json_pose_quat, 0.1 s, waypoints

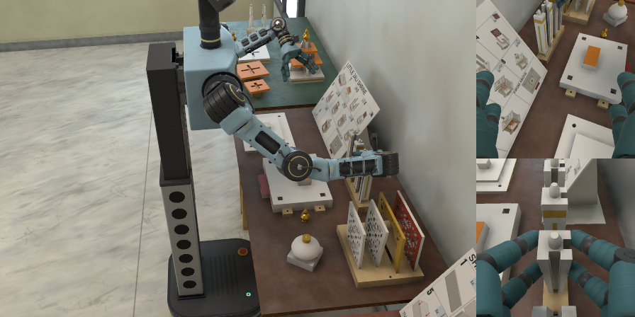R 566 -93 158, 0 84 -54, 100 0 0, 22, tips 19 -19 130, 19 19 130, -19 18 130, -19 -20 130. L 411 311 297, 28 -77 -58, -94 -34 0, 112, tips 19 66 131, 19 -66 131, -19 -66 131, -19 66 131. Base. Camera 24 -1365 1198, 6 79 -62, 99 -10 -3
{"right": {"position": [0.566, -0.093, 0.158], "rotation": [0.337, -0.620, -0.623, -0.338], "gripper": 0.022, "thumb": [0.019, -0.019, 0.130], "index": [0.019, 0.019, 0.130], "middle": [-0.019, 0.018, 0.130], "ring": [-0.019, -0.020, 0.130]}, "left": {"position": [0.411, 0.311, 0.297], "rotation": [0.265, 0.726, -0.510, 0.377], "gripper": 0.112, "thumb": [0.019, 0.066, 0.131], "index": [0.019, -0.066, 0.131], "middle": [-0.019, -0.066, 0.131], "ring": [-0.019, 0.066, 0.131]}, "base": [0.000, 0.000, 0.000]}

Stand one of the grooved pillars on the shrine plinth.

{"right": {"position": [0.566, -0.093, 0.188], "rotation": [0.338, -0.619, -0.623, -0.338], "gripper": 0.007, "thumb": [0.019, -0.002, 0.123], "index": [0.019, -0.009, 0.117], "middle": [-0.019, -0.009, 0.117], "ring": [-0.019, 0.007, 0.117]}, "left": {"position": [0.411, 0.311, 0.296], "rotation": [0.265, 0.725, -0.511, 0.378]}, "base": [0.000, 0.000, -0.002]}
